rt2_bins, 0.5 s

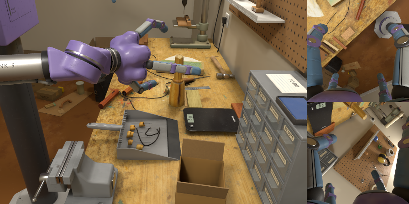R 628 -362 1143, 63 74 -22, 18 13 97, 142, tips 0 -85 179, 141 0 162, 0 77 179, -140 0 163. L 444 406 1199, 0 0 -100, 0 -100 0, 195, tips 0 110 179, 110 0 179, 0 -110 179, -110 0 179. Camera 589 -1101 1411, 3 87 -50, 100 -3 1

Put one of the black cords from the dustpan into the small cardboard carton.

0 134 154 123 154 123 68 115 128 138 128 128 128 128 128 114 128 128 128 128 128 128 128 128 128 128 0 128 128 128 128 128 128 128 128 128 128 128 128
